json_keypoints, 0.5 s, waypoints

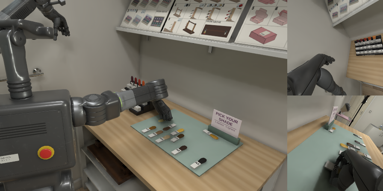R 354 -686 9, 4 -23 -97, -97 -26 2, 10, tips 18 29 107, 18 64 108, 7 44 69, -10 40 61, -21 40 56. L 512 -123 508, 7 -4 -100, -86 50 -8, 96, tips 15 12 123, 21 -106 124, 4 -106 125, -13 -107 122, -28 -104 102. Base. Camera -660 -179 650, 87 -30 -39, -31 -95 3
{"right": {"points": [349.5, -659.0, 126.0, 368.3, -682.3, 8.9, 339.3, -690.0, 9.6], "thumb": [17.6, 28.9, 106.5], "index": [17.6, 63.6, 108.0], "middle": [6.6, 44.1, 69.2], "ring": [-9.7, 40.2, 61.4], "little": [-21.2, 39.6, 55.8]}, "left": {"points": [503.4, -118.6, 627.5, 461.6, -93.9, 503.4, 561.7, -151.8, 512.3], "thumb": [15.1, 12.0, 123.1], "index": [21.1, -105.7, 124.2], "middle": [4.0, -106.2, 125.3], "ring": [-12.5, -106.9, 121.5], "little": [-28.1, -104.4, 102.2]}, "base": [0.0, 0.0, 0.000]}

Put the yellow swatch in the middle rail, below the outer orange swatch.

{"right": {"points": [349.3, -658.6, 147.5, 363.2, -683.2, 30.5, 343.9, -688.4, 30.9], "thumb": [17.7, 35.3, 103.9], "index": [18.8, 56.5, 105.1], "middle": [6.6, 44.1, 64.4], "ring": [-9.6, 41.1, 56.7], "little": [-21.1, 40.8, 52.4]}, "left": {"points": [503.5, -118.0, 627.4, 461.9, -94.0, 503.1, 562.1, -151.7, 512.6]}, "base": [-0.1, -0.3, 0.001]}
